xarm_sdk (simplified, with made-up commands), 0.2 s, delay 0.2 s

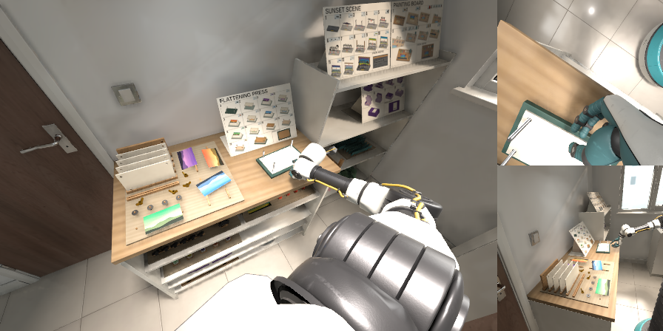R 389 -624 60, 81 -35 -46, -46 8 -88, 13, tips 15 33 125, 24 61 125, 6 61 125, -10 40 66, -21 40 59. Base. Head -40 46. Camera 54 -58 707, 53 -44 -72, -64 -77 0
arm.set_servo_cartesian([389.4, -623.8, 59.9, -117.6, -5.7, -110.5])
arm.set_gripper_position(113)
arm.move_thumb(14.9, 33.2, 124.8)
arm.move_index(24.0, 60.8, 125.4)
arm.move_middle(5.8, 61.0, 125.2)
arm.move_ring(-9.9, 40.0, 66.1)
arm.move_little(-21.2, 39.6, 59.1)
base.move(0.0, 0.0, 0.0)
head.move(-40.0, 46.1)

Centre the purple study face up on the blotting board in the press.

arm.set_servo_cartesian([406.7, -614.7, 116.0, -118.1, -8.4, -114.0])
arm.set_gripper_position(640)
arm.move_thumb(14.8, 3.0, 123.9)
arm.move_index(23.8, 90.5, 125.5)
arm.move_middle(5.9, 90.0, 125.3)
arm.move_ring(-10.0, 40.0, 65.7)
arm.move_little(-21.8, 39.7, 58.6)
base.move(0.0, -0.2, 0.0)
